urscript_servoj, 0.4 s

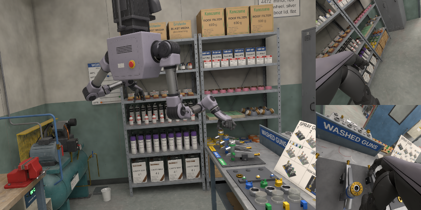R joints -4 2 95 -33 -86 82, 386 -384 168, 0 2 -100, 15 -99 -2, 30, tips 15 16 108, 24 76 109, 5 44 71, -11 41 63, -27 38 58. L joints -15 48 137 28 -76 34, 401 362 363, 0 0 -100, -100 0 0, 96, tips 15 12 123, 26 -105 124, 5 -106 125, -16 -106 122, -40 -102 103. Torso joints 734. Base. Camera -1149 -1055 583, 78 62 -13, 61 -79 -8
servoj([-0.0659, 0.0378, 1.6628, -0.5792, -1.5079, 1.4377]) # right
rq_move(176) # right
set_thumb([0.015, 0.016, 0.108]) # right
set_index([0.024, 0.076, 0.109]) # right
set_middle([0.005, 0.044, 0.071]) # right
set_ring([-0.011, 0.041, 0.063]) # right
set_little([-0.027, 0.038, 0.058]) # right
servoj([-0.2694, 0.8322, 2.3928, 0.4833, -1.3293, 0.5917]) # left
rq_move(0) # left
set_thumb([0.015, 0.012, 0.123]) # left
set_index([0.026, -0.105, 0.124]) # left
set_middle([0.005, -0.106, 0.125]) # left
set_ring([-0.016, -0.106, 0.122]) # left
set_little([-0.040, -0.102, 0.103]) # left
set_torso([0.734])
set_base([0.000, 0.000, 0.0000])

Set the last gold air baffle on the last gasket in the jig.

servoj([-0.3019, 0.2151, 1.8351, -0.4173, -1.4834, 1.5201]) # right
rq_move(177) # right
set_index([0.024, 0.077, 0.109]) # right
set_middle([0.005, 0.044, 0.074]) # right
set_ring([-0.012, 0.040, 0.066]) # right
set_little([-0.027, 0.038, 0.059]) # right
set_base([0.000, 0.000, -0.0002])
